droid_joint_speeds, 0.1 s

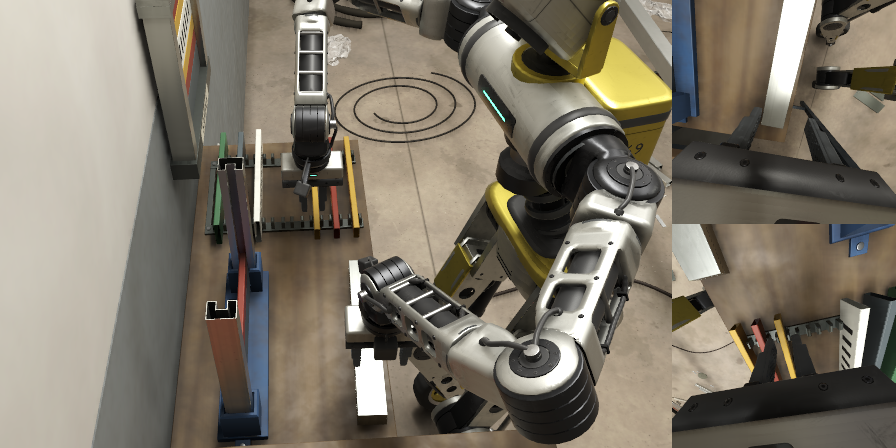R joints 94 51 -126 122 -107 66 -4, 333 -224 828, -2 -8 -100, 98 -20 0, 23. L joints 94 50 -120 126 78 -61 154, 321 161 856, -3 -12 -99, -97 23 0, 61. Torso joints 425. Base. Camera 548 744 1790, -18 -67 -72, -97 26 0

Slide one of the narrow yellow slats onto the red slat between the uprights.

[-0.56, 0.87, 0.28, -0.02, -0.46, 0.00, -0.68, 0.79, -0.08, -0.02, -0.04, -0.04, -0.09, 0.06, 0.01, 0.45, 0.032, 0.000, 0.000, 0.00]
